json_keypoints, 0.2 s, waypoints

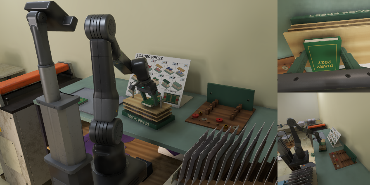R 450 33 124, 25 -5 -97, 17 99 -1, 73. Base. Camera -685 -765 760, 73 56 -39, 59 -81 -7
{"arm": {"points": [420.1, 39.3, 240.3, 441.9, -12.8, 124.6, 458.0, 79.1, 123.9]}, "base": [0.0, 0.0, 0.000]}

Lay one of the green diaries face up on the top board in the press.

{"arm": {"points": [420.0, 39.2, 226.3, 440.4, -17.6, 110.5, 459.5, 83.9, 110.0]}, "base": [-0.2, 0.5, 0.000]}
